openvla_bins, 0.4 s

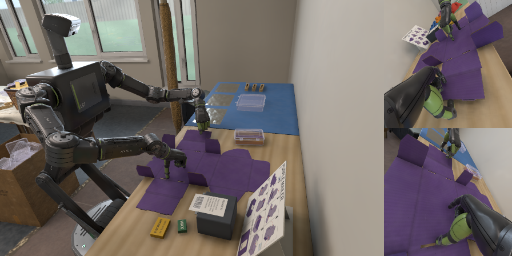R -69 188 1045, 9 88 47, 72 -38 59, 57, tips 15 -3 125, 15 93 126, 6 44 66, -10 42 59, -21 41 53. L 47 28 1316, 9 92 37, -8 -37 93, 28, tips 16 -16 108, 17 -75 108, 6 -43 75, -10 -40 66, -22 -39 60. Base. Camera 658, -8 -88 -46

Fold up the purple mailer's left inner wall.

128 128 128 128 128 128 113 129 130 128 129 126 127 128 129 127 128 129 126 128 129 127 122 118 108 128 128 128 64 128 127 127 128 128 128 128 128 128 128 128 128 128 128 128 128 128 128
